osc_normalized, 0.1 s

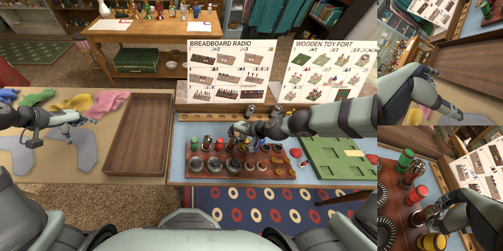R 446 -183 875, -3 3 -100, 86 50 -1, 30, tips 14 18 105, 20 62 106, 3 59 105, -8 36 47. L 403 387 974, 0 0 -100, -86 50 0, 61, tips 12 11 103, 13 -89 104, 5 -36 62, -9 -34 55. Base. Camera 127 13 1395, 59 0 -81, 2 -100 1

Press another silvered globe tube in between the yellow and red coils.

[-0.002, 0.001, 0.007, 0.000, 0.000, 0.000, 0.63, -0.002, -0.010, 0.006, -0.002, 0.008, 0.007, -0.001, 0.006, 0.001, 0.000, 0.000, 0.000, 0.000, 0.000, 0.000, 0.000, 0.000, 0.000, -0.52, 0.000, 0.000, 0.000, 0.000, 0.000, 0.000, 0.000, 0.000, 0.000, 0.000, 0.000, 0.000, 0.000, 0.000, 0.000]
